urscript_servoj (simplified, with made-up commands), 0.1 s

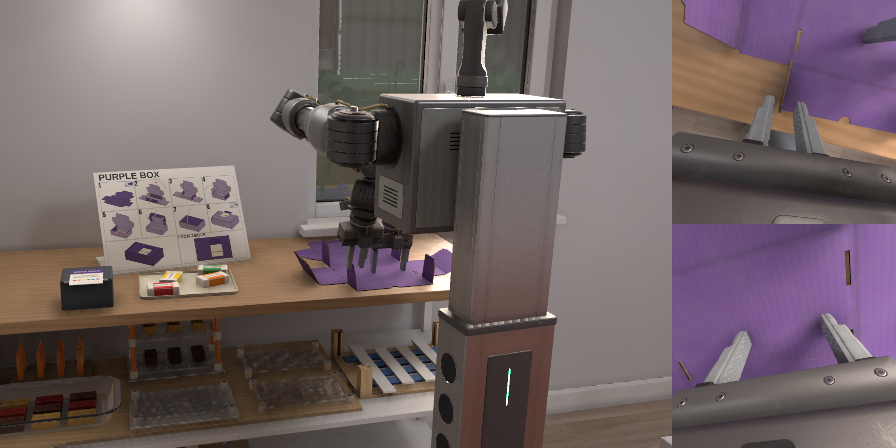R joints 83 5 -114 87 -64 -16 -7, 523 -56 16, 18 0 -98, -2 -100 0, 83. L joints 94 4 -123 127 -70 -32 30, 406 98 76, 32 -1 -95, -2 -100 0, 24. Torso joints 760. Base. Camera -1327 832 647, 90 -35 -24, -36 -93 3
right: servoj([1.4473, 0.0821, -1.9834, 1.5120, -1.1205, -0.2769, -0.1170])
right: rq_move(63)
left: servoj([1.6392, 0.0641, -2.1453, 2.2090, -1.2229, -0.5517, 0.5286])
left: rq_move(199)
set_torso([0.760])
set_base([0.000, 0.000, 0.0000])

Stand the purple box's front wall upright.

right: servoj([1.4322, 0.0912, -1.9934, 1.5050, -1.1038, -0.2828, -0.1337])
right: rq_move(61)
left: servoj([1.6035, 0.0689, -2.1563, 2.1749, -1.2080, -0.5768, 0.4928])
left: rq_move(203)
set_torso([0.759])
set_base([0.000, 0.000, 0.0001])
